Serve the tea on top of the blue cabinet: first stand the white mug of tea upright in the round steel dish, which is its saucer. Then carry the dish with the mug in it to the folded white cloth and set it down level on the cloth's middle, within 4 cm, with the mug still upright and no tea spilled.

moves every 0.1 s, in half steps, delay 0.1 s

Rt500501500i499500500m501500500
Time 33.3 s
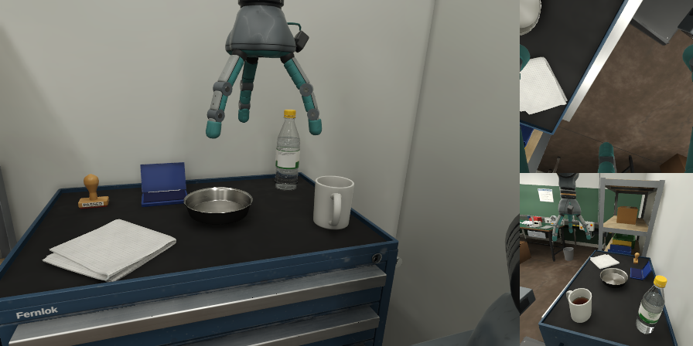C517 R499517373500600500530500405142t500418647i571541647m429541647e565445331

R505502505500502500500t500512500i490494500m510494500
R514508514500508500500
R528518531500514500500t500511499i491495499m509495499
R547528550500522500500t500500501i497499501m503499501
R563540568500526500500t500511502i483490502m517490502
R575546581500528500500t500499500i499499500m502499500
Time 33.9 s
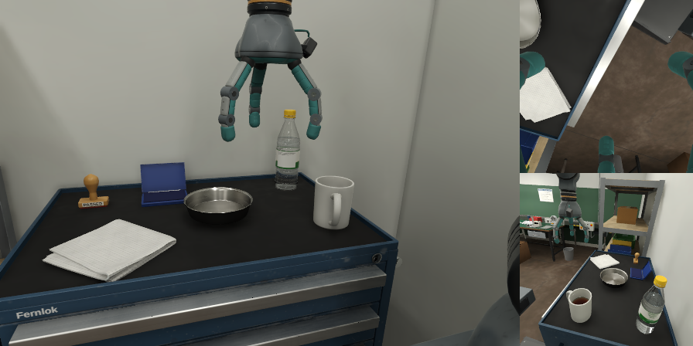C517 R502519376500600500525500403122t500431647i560535647m440535647e565445331

R580550584500528500500t500500499
R582552588502528500500t500499499i500500499m500500499
R582552588502528500500t500513501i483490500m516491500
R582552588502528498500t500501499i502501499m497501499
R580552588502530498500t500497499i507504499m493504499
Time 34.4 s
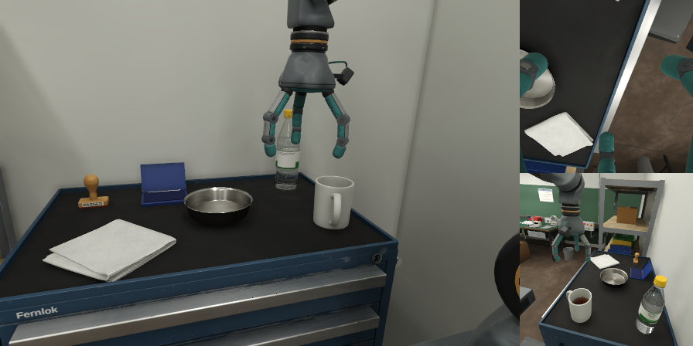C517 R519530395499600500503500400105t500436648i551530648m449530648e567446336

R580550586502530498500
R573546579502528500500
R563538566502528500500
R547530550502526500500
R533520536502522498500
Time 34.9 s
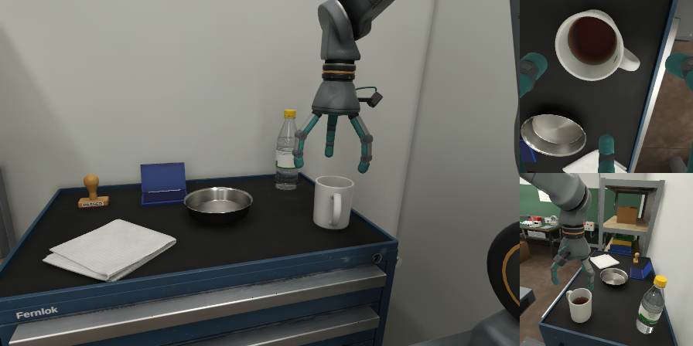C517 R534540411499600500484499401117t500433647i558533647m442533647e566448347

R519512522500514498500
hold
hold
hold
hold
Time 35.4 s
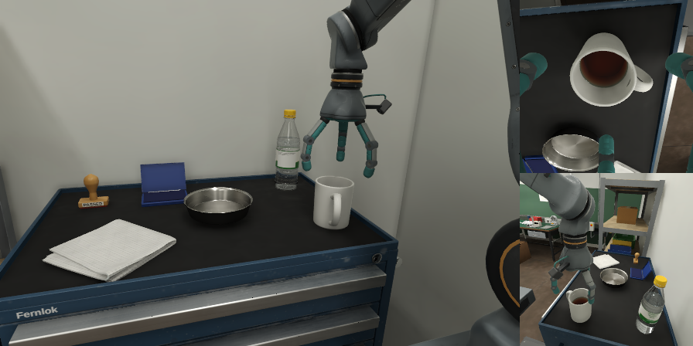C517 R540544418500600499472499404117t500433647i558533647m442533647e566449351

hold
hold
R498498498
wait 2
R500498498
hold
R500498498
Rt500502500i499500500m501500500
R498504500t500513500i490494500m510494500
R496516501
R494536503i490494500m510494500
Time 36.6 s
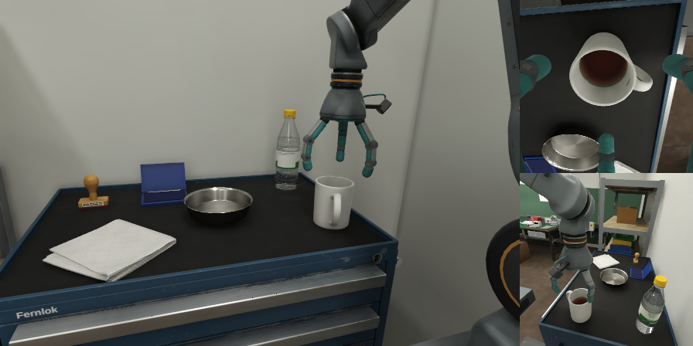C517 R540544418500600500472500404105t500440647i553531647m447531647e566449351

R493558505t500504500i490494500m510494500
R493570505t500502500i490494500m510494500
R494570503t500504500i490494500m510494500
R498558500t500507500i490494500m510494500
R500542498t500508500i501500500m504498500
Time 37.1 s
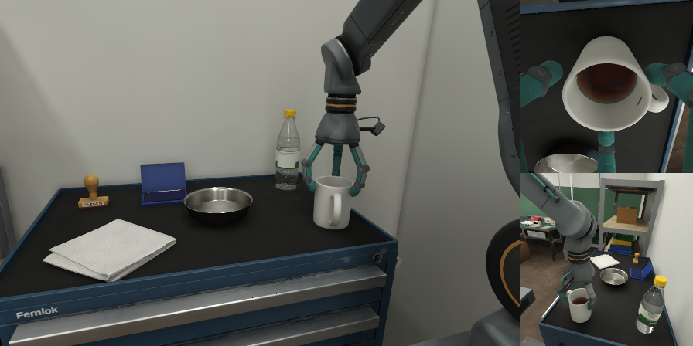C517 R539557419500600499472499404079t500448647i541523647m461522647e564451357

R500526498t500511500i502501500m499500500
Rt500504500i493496499m507496499
Rt500513498i479488495m520488495
Rt500520495i468482489m532482488
Rt500524493i467482487m533481485
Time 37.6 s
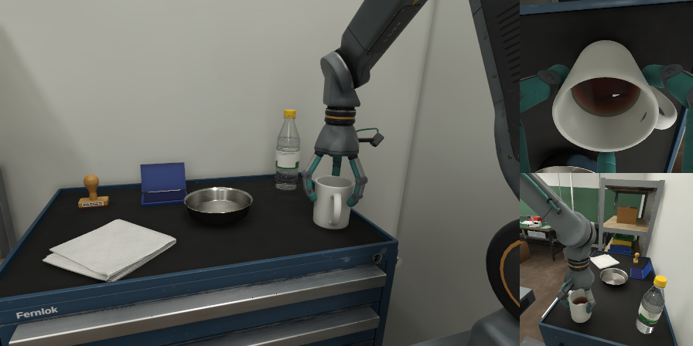C517 R539561418500600500472500404071t500455647i538522647m464521647e563452359

Rm532482486
Rt500523494
hold
hold
R500488500
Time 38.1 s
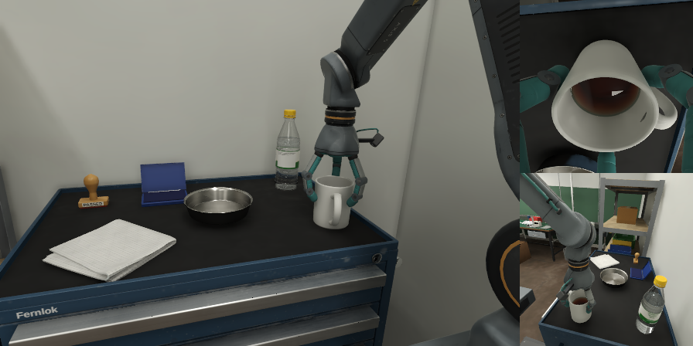C517 R539561418500600500472500404070t500455646i538522646m465521646e563453359

R498476500
R496452501
R490434499
R464422501
R434422503
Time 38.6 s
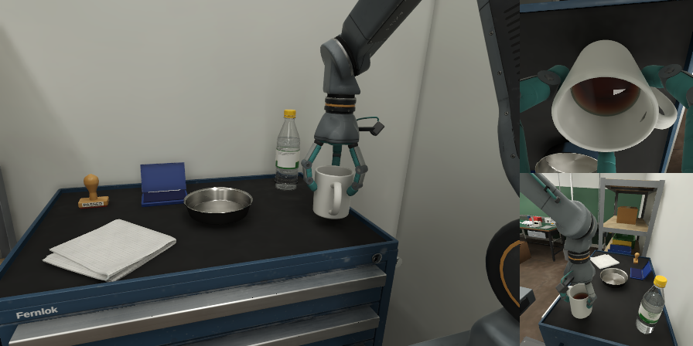C517 R538554419500600500472500404070t500455646i538522646m465521646e564451357

R402442507i467484488
R382468507
R370492509
R366502507
R366504507
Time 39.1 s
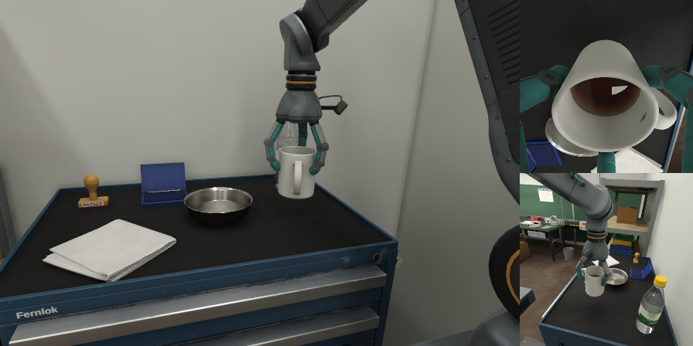C517 R516545420501600500472500404070t500455646i538522646m464521646e556453358

R368504507
R372502509
R380502507
R396502507
R416500505
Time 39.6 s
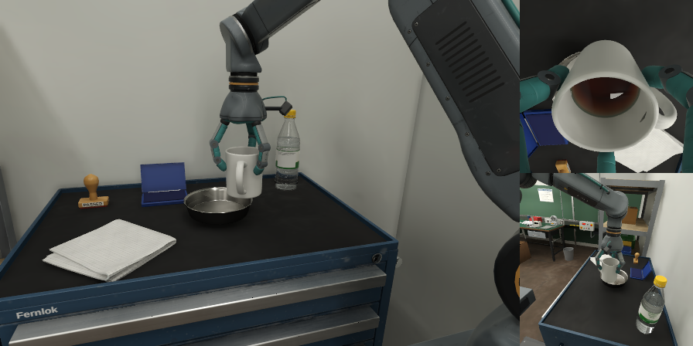C517 R491547422501600499472500404070t500455646i538522646m464520646e540462365

R440500502
R460498501
R478496501
hold
hold
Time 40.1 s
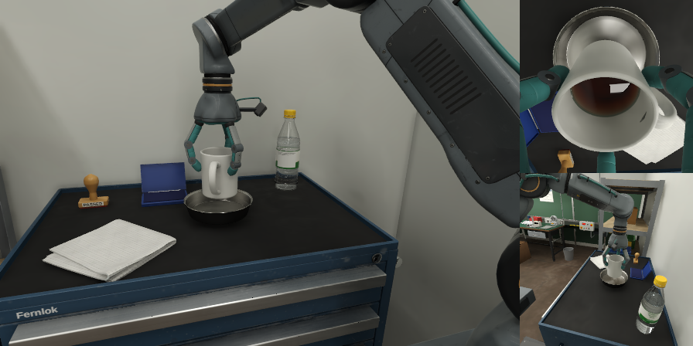C517 R478548423500600499472500404070t500455646i538522646m464520646e532469368

hold
R502496498
hold
R502498498
R502504498i467485488m531482487
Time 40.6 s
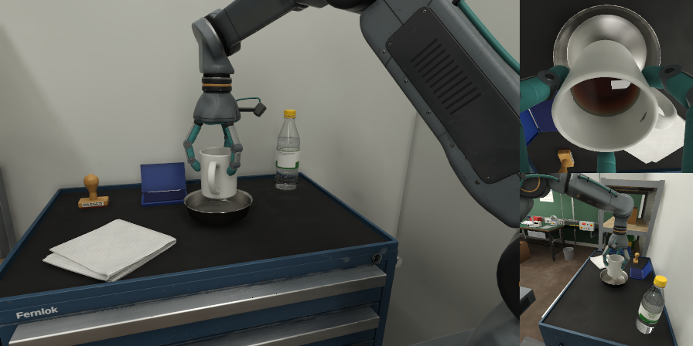C517 R478548423500600500472500404070t500455646i538522646m464520646e532469369

R502514498
R502526498
R502532498
R502532498
R502526498
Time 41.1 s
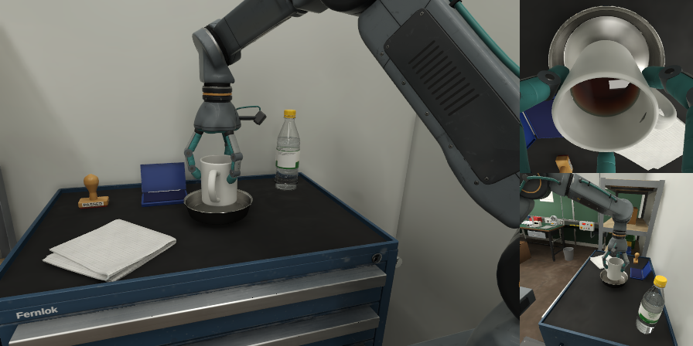C517 R478553423500600500472500404070t500455646i537522646m464520646e531469369

R502522498
R502516498
R500510498
hold
hold
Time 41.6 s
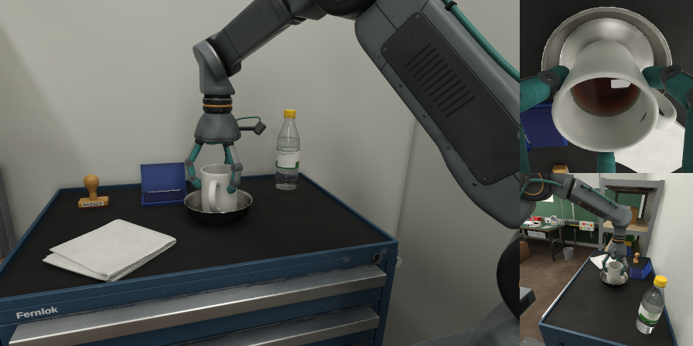C517 R478558423500600500472500404070t500455646i537522646m464520646e530470370

hold
R502500498t499518496i477490494m521489493
Rt499499502i492498501m507497501
Rt500468499i527516500m472517501
Rt500444487i548527490m453528492
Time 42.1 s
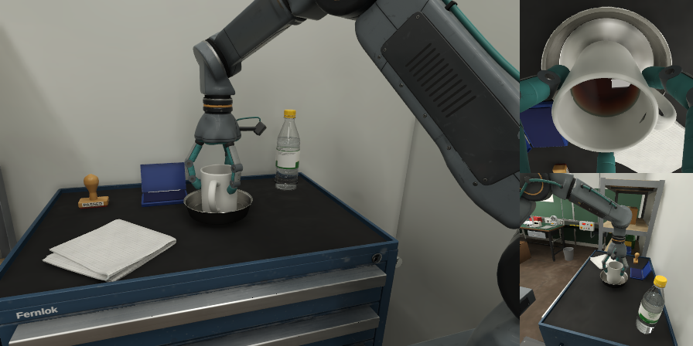C517 R478558423500600500472500404071t500455647i538523647m463521647e530470370

Rt500445481i550527485m449529485
Rt500465482i533518484
R500498498t500485489i519510486m480511485
Rm490506491
hold
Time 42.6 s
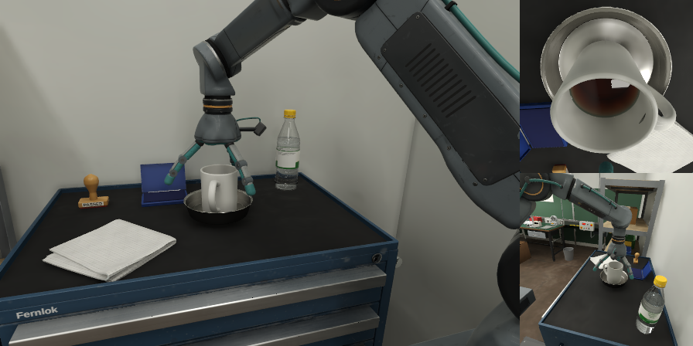C517 R478558423500600500472500404142t500397633i590552633m410551634e530470370

hold
R500510500t500507506i493496505m507496504
R500524502t500502501i498499502m502499502
R500542502t500507505i490494508m509495508
R501550504t500507505i496498502m505497503
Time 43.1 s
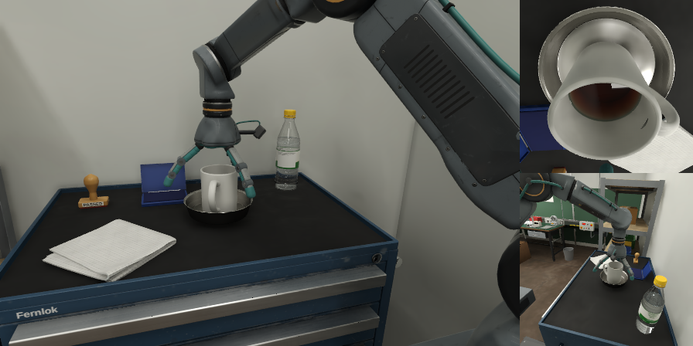C517 R478560423500600499472500404142t500395630i591553632m409553632e530471370

R501544504t500505504m503498501
R500532502t500504503i499499500m501500499
R500516500t500501501i498499502m503499502
Rt500507504i487492508m515492509
Rt500502502i498499502m502498502
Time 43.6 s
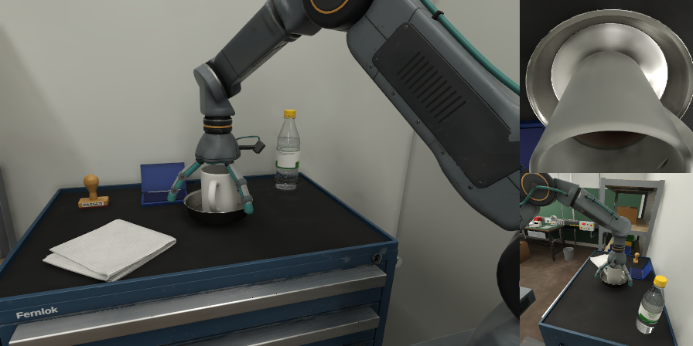C517 R478568424500600499472500404142t500401635i585549636m415549636e528474373

Rt500506504i490495506m508495505
Rt500498500i505503497m495503497
hold
Rm495503497
Rt500499499
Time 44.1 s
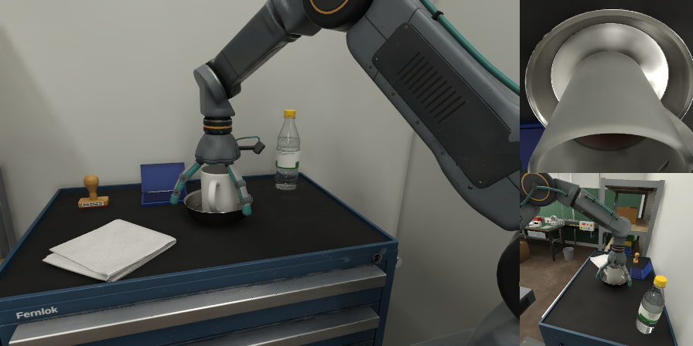C517 R478568424500600500472500404142t500403638i583548638m418548638e528474373

R502498500
hold
hold
R502498498
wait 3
Rt500512508i489494508m510494508
hold
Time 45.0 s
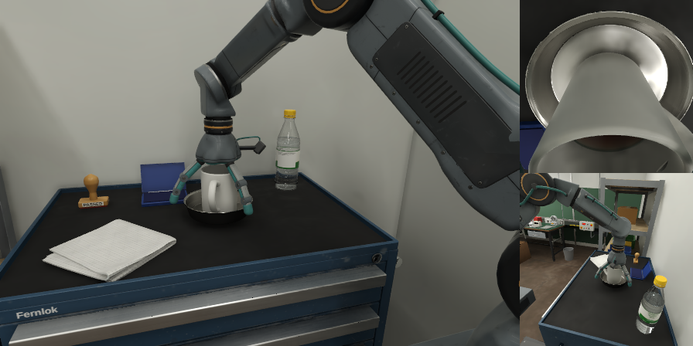C517 R478568424500600500472500404142t500403637i584549637m417548638e528474373

Rt500512508i489494508m511494508
Rt500509504i490494504m512493504
Rt500508502i490494502m512493502
Rt500507500i502501499m501499500
Rt500505500m498502500
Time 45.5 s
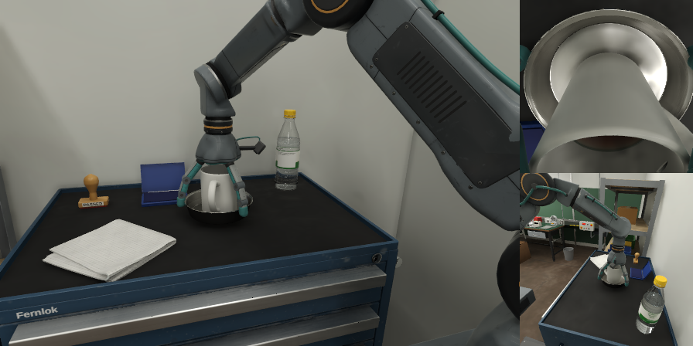C517 R478568424500600500472500404142t500421647i571540645m430540645e528474372

Rt500500501i488494504m511495503
Rt500508504i468482507m529484506
Rt500523505i453473503m545474503
Rt500530504i450473501m548474501
Rm548477501
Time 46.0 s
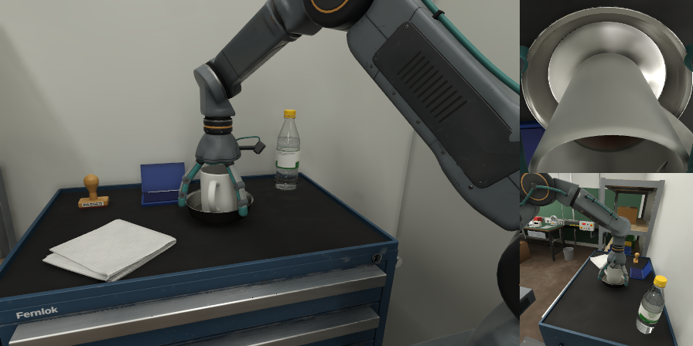C517 R478568424500600500472500404140t500421647i569538646m432536646e528474372

hold
Ri452474501
hold
hold
R500490500
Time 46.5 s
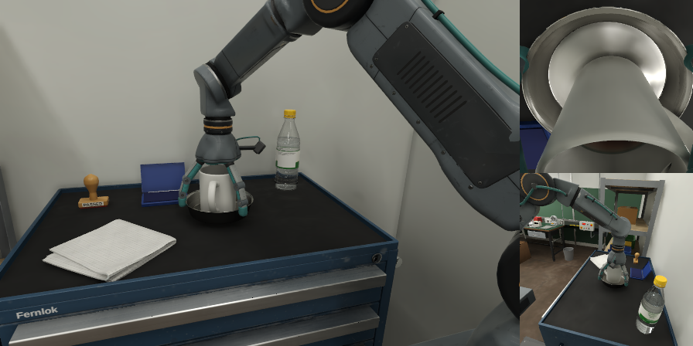C517 R478568424500600500472500404140t500422647i569538646m432537646e528474372

R502482500
R502464500
R502450498i453473501m548479501
R500448498
R500454498
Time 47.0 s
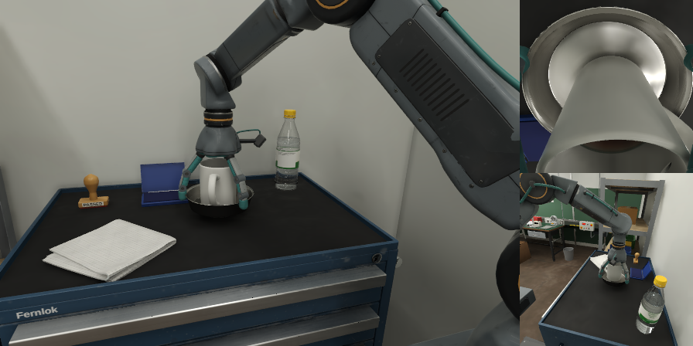C517 R478563424500600500472500404140t500422647i569538646m432537646e529472372

hold
hold
hold
R502492498
hold
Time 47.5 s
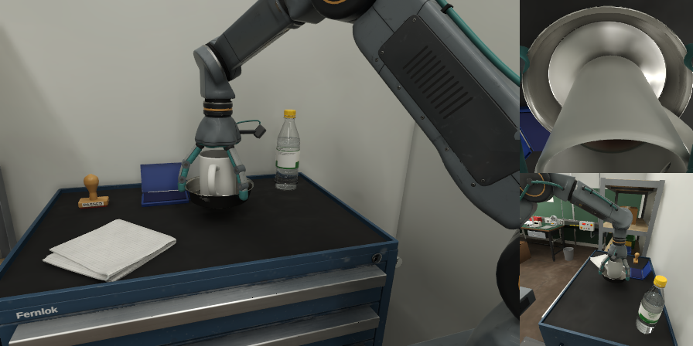C517 R478559424500600500472500404140t500422647i570537646m432537646e530471371

hold
hold
R495494493
R486494484t501531505
R470494470
